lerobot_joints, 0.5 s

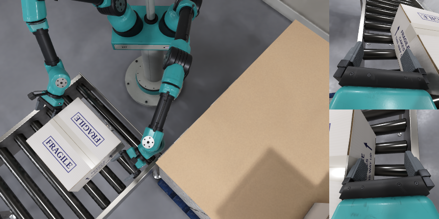R joints 22 27 119 -148 36 150, 653 -476 984, 69 -45 -57, -60 -80 -9, 93. L joints -14 72 36 62 34 92, 912 -108 990, 56 -79 -25, -81 -59 4, 94. Camera 1017 71 2102, -33 1 -94, 0 100 1
{"right_j1.pos": 22.4, "right_j2.pos": 26.6, "right_j3.pos": 118.9, "right_j4.pos": -148.4, "right_j5.pos": 36.2, "right_j6.pos": 149.7, "right_grip.pos": 99, "left_j1.pos": -14.5, "left_j2.pos": 72.4, "left_j3.pos": 35.6, "left_j4.pos": 61.8, "left_j5.pos": 34.2, "left_j6.pos": 92.5, "left_grip.pos": 100}

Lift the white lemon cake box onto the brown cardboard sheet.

{"right_j1.pos": 19.9, "right_j2.pos": 24.4, "right_j3.pos": 125.6, "right_j4.pos": -148.0, "right_j5.pos": 40.7, "right_j6.pos": 151.7, "right_grip.pos": 100, "left_j1.pos": -15.0, "left_j2.pos": 71.3, "left_j3.pos": 38.3, "left_j4.pos": 63.9, "left_j5.pos": 33.0, "left_j6.pos": 90.2, "left_grip.pos": 100}
